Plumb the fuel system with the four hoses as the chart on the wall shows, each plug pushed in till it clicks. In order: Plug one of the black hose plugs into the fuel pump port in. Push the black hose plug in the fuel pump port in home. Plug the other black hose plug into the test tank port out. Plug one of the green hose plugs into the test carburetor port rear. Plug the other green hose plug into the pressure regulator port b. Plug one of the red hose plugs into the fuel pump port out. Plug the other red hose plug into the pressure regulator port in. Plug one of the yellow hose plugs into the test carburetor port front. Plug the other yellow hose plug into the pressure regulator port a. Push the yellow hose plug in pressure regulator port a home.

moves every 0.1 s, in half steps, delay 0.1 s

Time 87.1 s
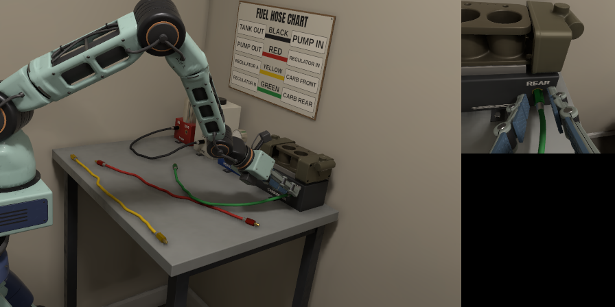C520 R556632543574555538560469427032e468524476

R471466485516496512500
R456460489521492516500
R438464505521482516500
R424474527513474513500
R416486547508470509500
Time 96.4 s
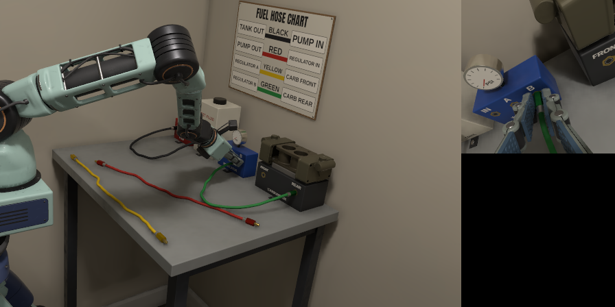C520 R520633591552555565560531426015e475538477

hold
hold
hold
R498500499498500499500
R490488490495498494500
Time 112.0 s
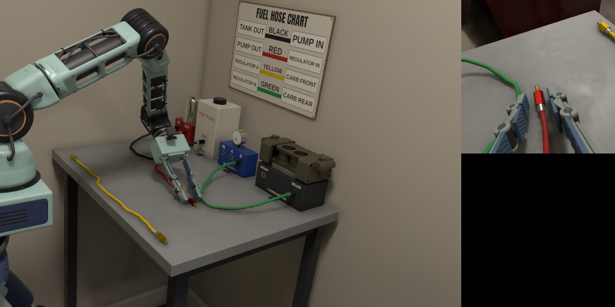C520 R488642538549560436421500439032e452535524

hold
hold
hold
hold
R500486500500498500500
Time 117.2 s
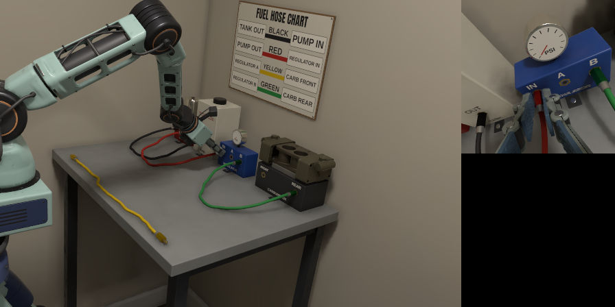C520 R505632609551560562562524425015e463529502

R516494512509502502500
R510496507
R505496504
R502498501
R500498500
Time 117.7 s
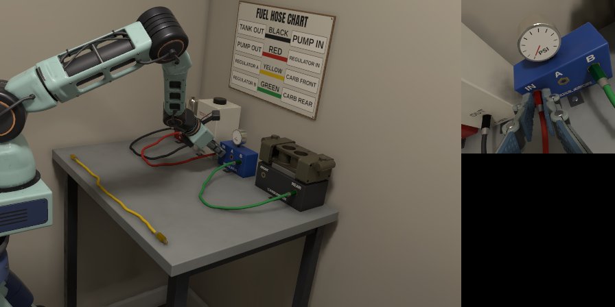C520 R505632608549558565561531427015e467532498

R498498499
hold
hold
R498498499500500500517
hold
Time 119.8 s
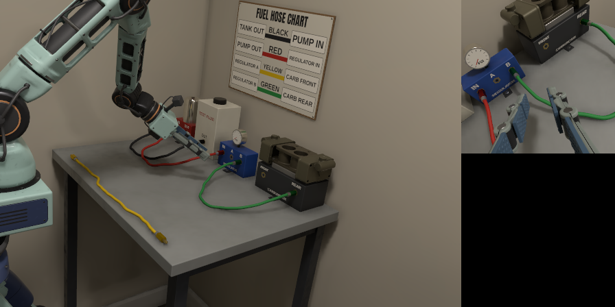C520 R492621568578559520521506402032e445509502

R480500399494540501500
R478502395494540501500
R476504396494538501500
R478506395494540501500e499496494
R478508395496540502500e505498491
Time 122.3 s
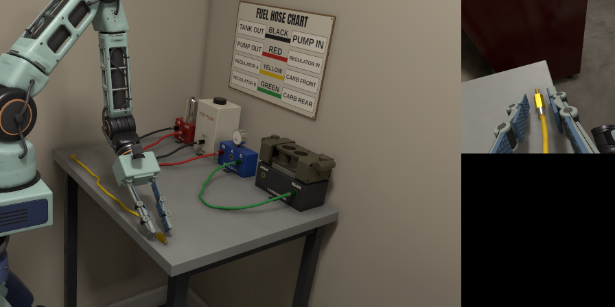C520 R474640487549562439423499437032e425509521

hold
hold
R500500500500500500468
hold
hold
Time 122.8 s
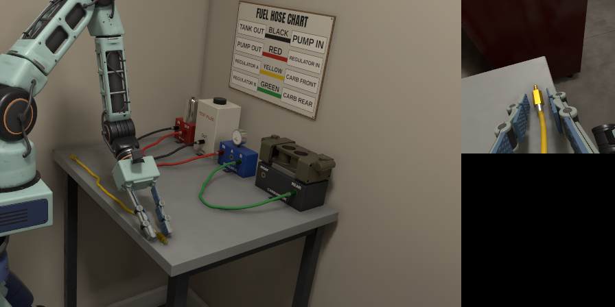C520 R474642487550561439423500437027e420513528

hold
hold
hold
R501498498
R503480500500498500500
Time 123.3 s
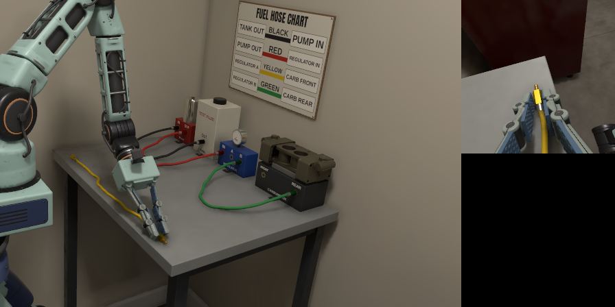C520 R474642487550561439423500437015e420513528

R503456502500494500500
R518442519501484498500
R541442542501474498500
R558454559500470500500
R566466568498466499500
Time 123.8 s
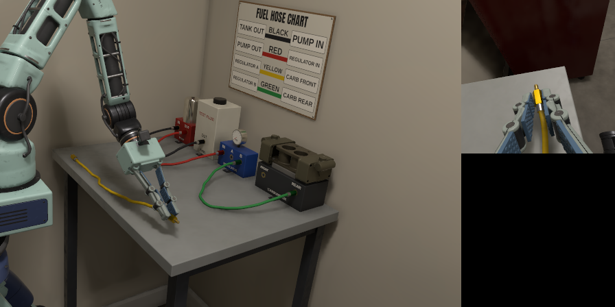C520 R481630493558562447433500426015e416503518

R570470574498464499500
R570472574501464498500
R570474574501464498500
R567476574501462498500
R564478574501462498500
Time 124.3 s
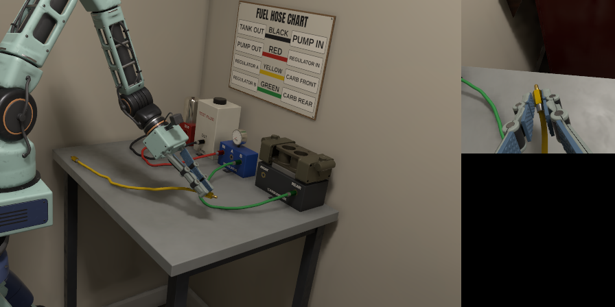C520 R500622513572562468460499408015e415500514

R558482572501464498500
R550490569500464500500
R546496568502462501500
R541500564502462501500
R535504562503464500500
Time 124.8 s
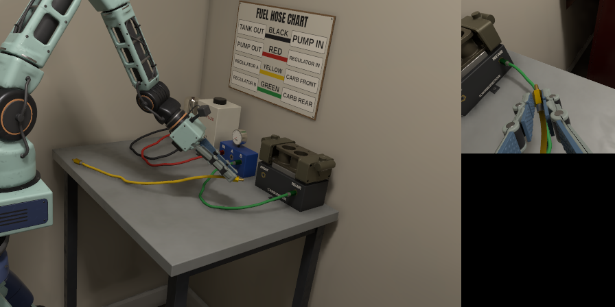C520 R515618532578562494493499400015e419500512

R526512561501464498500
R522516557500462500500e556508473
R517520556502462501500e571508456
R515522552502464501500e574514453
R513526555502462501500e575520452
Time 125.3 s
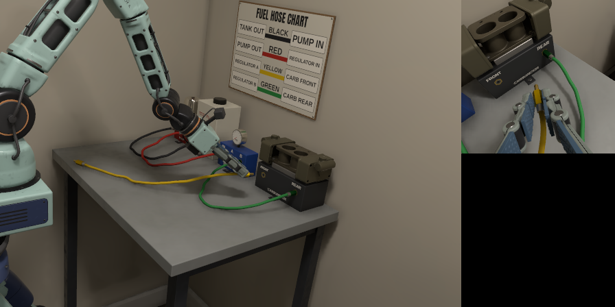C520 R522622547576562520527499404015e431502508

R514526554502462501500e577526449
R518526552502464501500e580532445
R521528549502464501500e581540441
R522526540503470500500e573542445
R522520530504478501500e561540451
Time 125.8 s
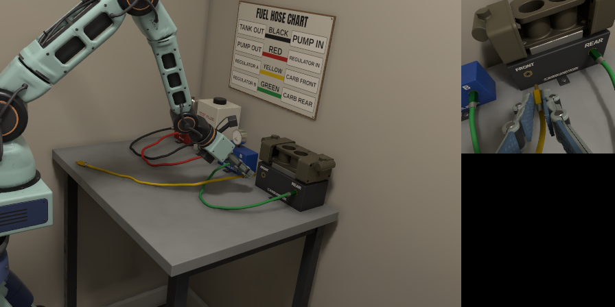C520 R527630561565563543557498418015e450510495

R515512517503486502500e538526466
R506506505e518512483
R499502502e505504494
Re500502500
hold
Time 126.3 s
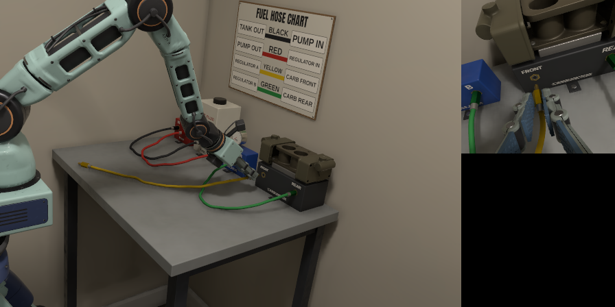C520 R530632564561562550563500423015e459515488

hold
R508502506e506506499
R516504512497498500500e510512500
R517502513e510512500
R515498514500500500500e510510500
R513498513e508510503
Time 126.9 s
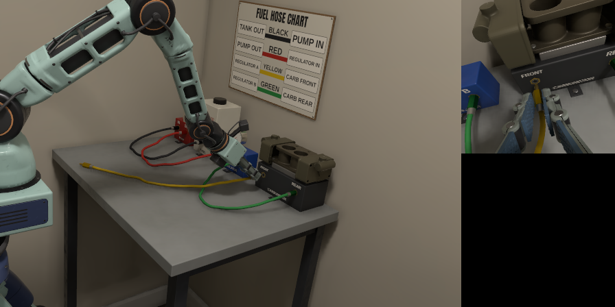C520 R533632566560563549564499423015e460517488

R514500511e505508506
R514498511e502506507
R515498514500500497500e500506513
R515498514492500491500
R512498514485500483500
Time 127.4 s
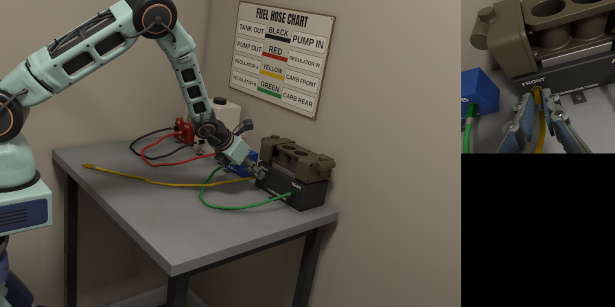C520 R535632569560563549564499423015e461519490

R513498515482500481500
R515498517480500480500
R517496518482498481500
R518496519485498481500
R517496518491498485500
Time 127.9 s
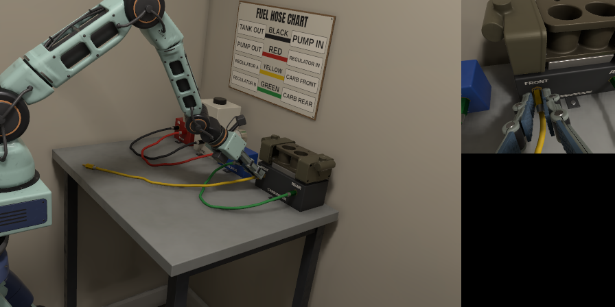C520 R536632570569563537562476425015e451517507

hold
R508498506501498496500
R502500501
R498500499
R497502498
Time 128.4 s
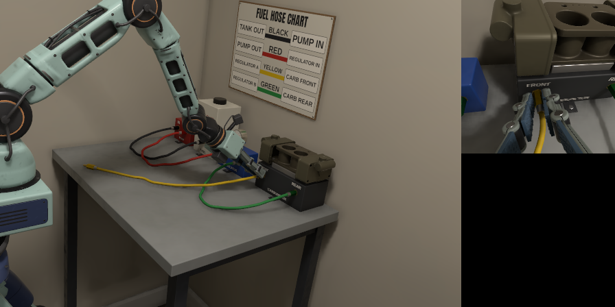C520 R536632571572560534561469427015e449518510

hold
hold
R497500498500500500517
hold
hold
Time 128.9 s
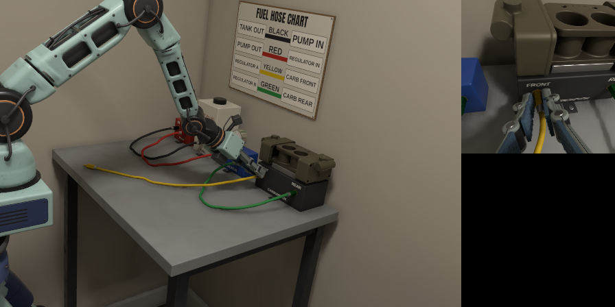C520 R536632571573559535561469427015e450518510

hold
hold
hold
R494492495503500502500
R484478488511498509500
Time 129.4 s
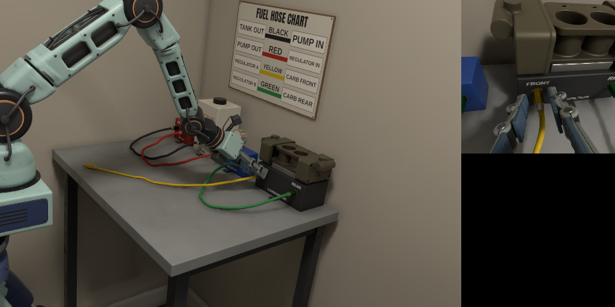C520 R535632570572559535561469427032e450518510

R469464481517492513500
R453460479519484515500
R438464485516474515500
R430478496510466510500
R429490504505462506500
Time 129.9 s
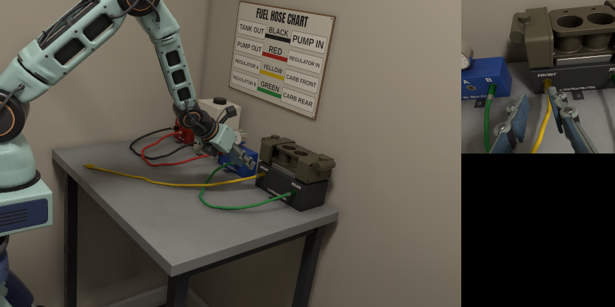C520 R523623566559561553573487433032e452509489

R428496508504460505500e529512406
R430496506504460505500e532520406
R432496506502460507500e532528409
R430498506502460507500e533538407
R430498506504460505500e536552407
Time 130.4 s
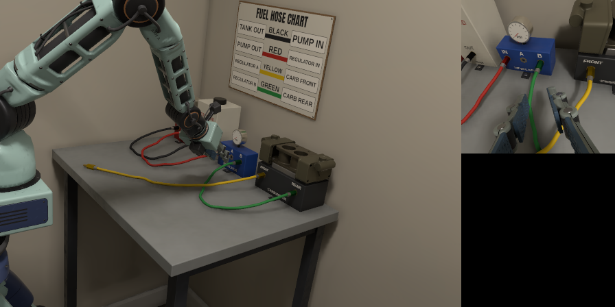C520 R504622568533562571593493463032e458511467

R430498506502460504500e538562408
R428498505502460504500
R428498505504460505500
R428498505502460504500
R427498507502460504500
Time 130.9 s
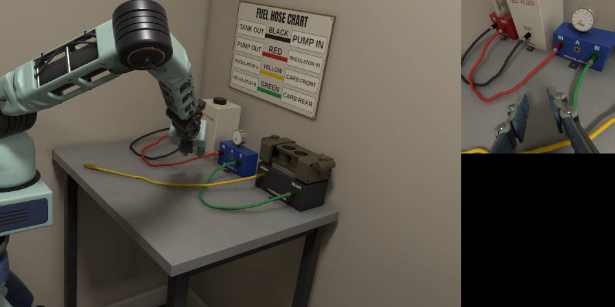C520 R484621570504562579600497498032e466526445

R425500506502462504500
R425502503502462504500e526584472
R424504504503460502500
R425504506502462501500
R422504506500462503500
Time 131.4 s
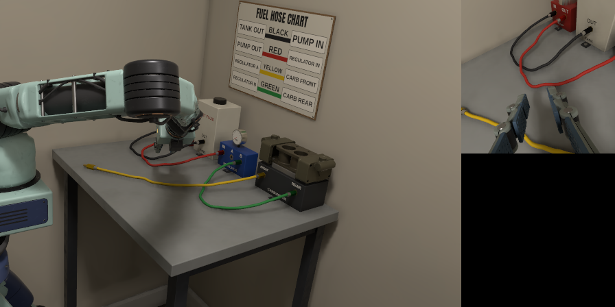C520 R464622571474560575594499533032e473547436

R420506506500460503500
R424508504499460502500e522552530
R424508504499462502500
R424508504500462500500
R422508506500462500500
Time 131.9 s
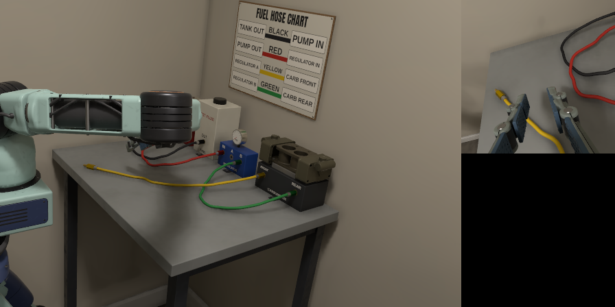C520 R442623572448560561576500565032e479560443

R421510505500462500500
R424510504500462500500e514532561
R426510504499462502500
R436516504499464502500
R449522501500464500500
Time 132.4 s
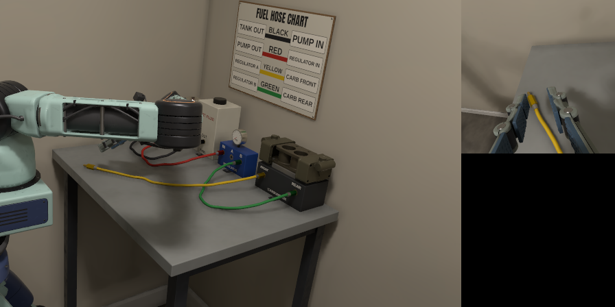C520 R421626574430560538548500588032e483567460

R469524501500468500500
R487524500500476500500
R498518499500484500500
R501508498e500514510
hold
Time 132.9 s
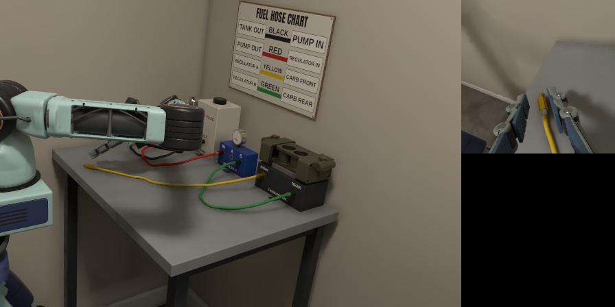C520 R415632574423560521526500597032e483573474

R500500500
hold
R496508502
R488520503500502500500
R484532505
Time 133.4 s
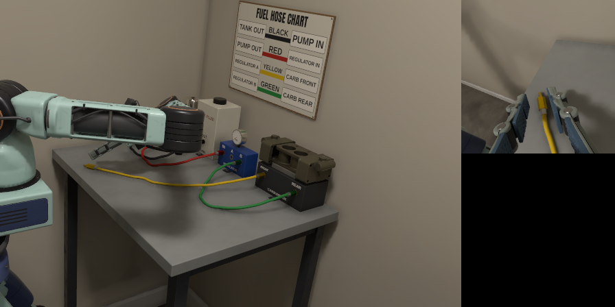C520 R415633574423560521526500596032e483574474

R488536503
R493536502
R497530500e500516500
R500520500e499516502
R500508500e500506500
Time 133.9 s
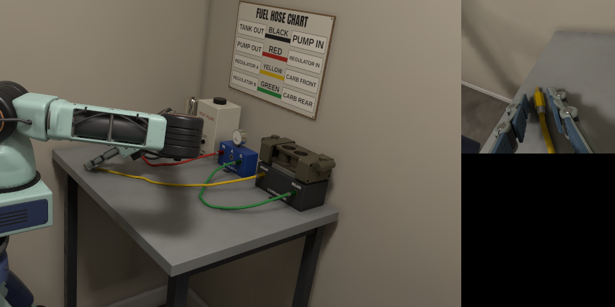C520 R412642575423560521527500596032e483578476

R500502500e500498500
hold
hold
R500502500498502499468
hold
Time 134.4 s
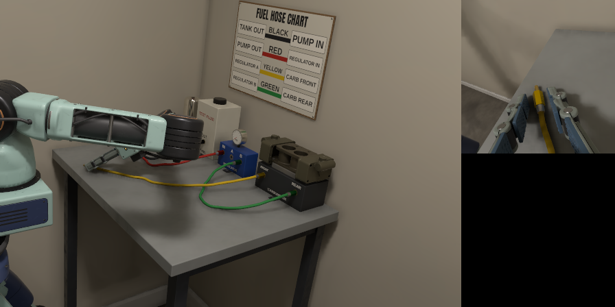C520 R412643575423560522527500596032e483579476

R500500500500500500500
hold
hold
hold
hold
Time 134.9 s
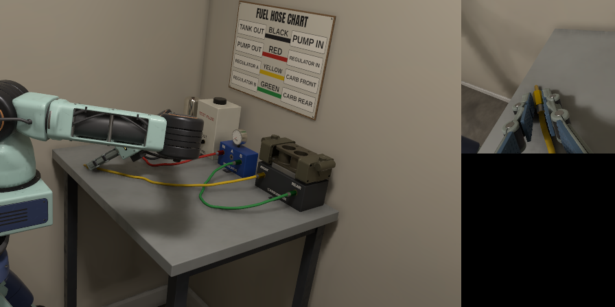C520 R412643575423560522528500596015e483579476

hold
R500486500500502500500
R502460501500508500500e502478484
R510446503501516498500e504468468
R526450505500526500500
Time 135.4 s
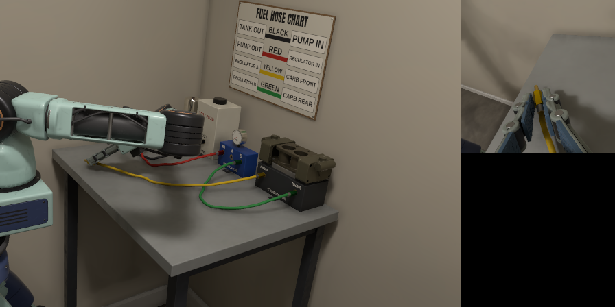C520 R412637575425561525532500595015e483577474

R542462507502532501500
R550476511502536501500
R551486512500536503500
R551490512499536502500
R551488512500536500500e492466461
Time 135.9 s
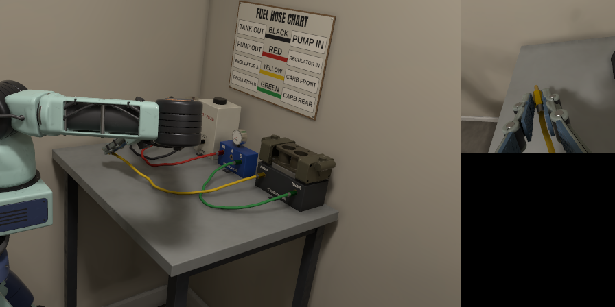C520 R425629578436560548560500580015e483567461

R553488510501536498500e490464460
R553488510500536500500e489458469
R553490513500536500500e488452476
R553492513500536500500
R554492511500536500500
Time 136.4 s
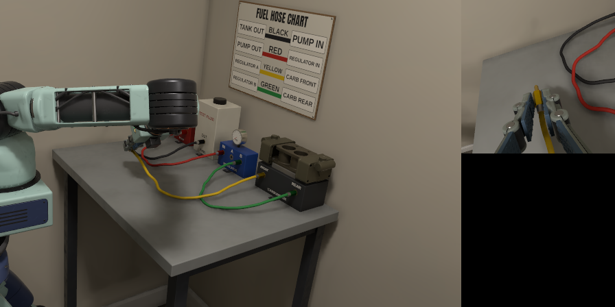C520 R440626581456560567584500555015e480556452

R554492511500536500500
R554494511500538500500
R554496511500538500500
R554496511501536498500
R554498511498536499500
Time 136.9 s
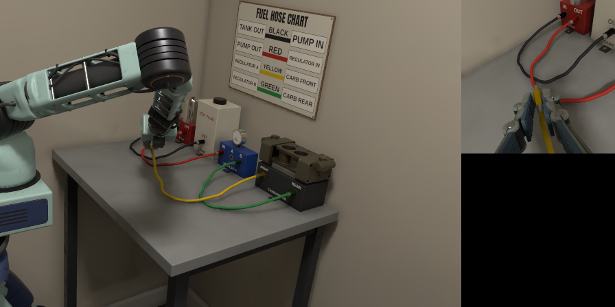C520 R455625584481560578597501523015e474537454

R557500511498536499500
R559500512500536500500
R559502512500538500500
R557504511498538499500
R557504511498538499500
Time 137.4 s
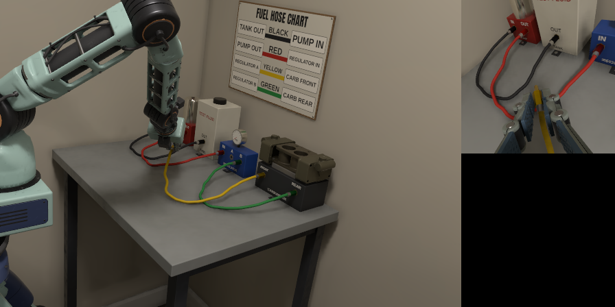C520 R471625587508560580599501489015e465519469

R558506509498538499500
R560506511498538499500
R557508511498536499500
R557508511500536500500
R557510511500538500500
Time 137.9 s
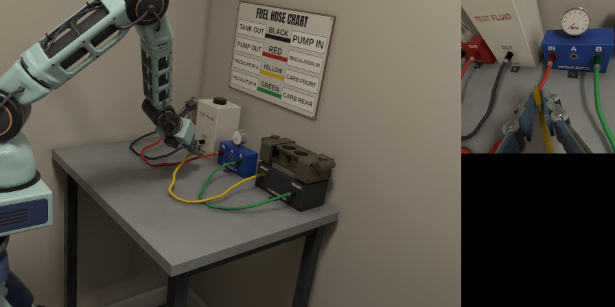C520 R487627589535560572590500456015e456512487

R554512511500538500500
R551514516498536499500
R548518519497534500500
R540520520499530502500
R527518518500524500500
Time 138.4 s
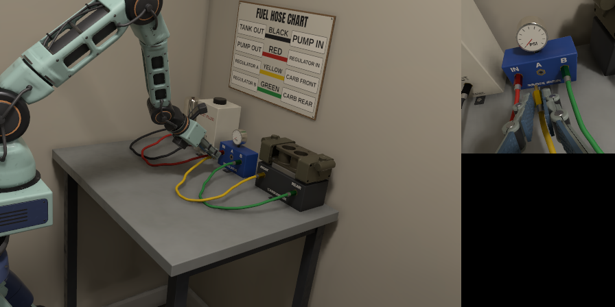C520 R502630593557560556570500429015e450514504

R513514513500516500500
hold
hold
R500502500
hold
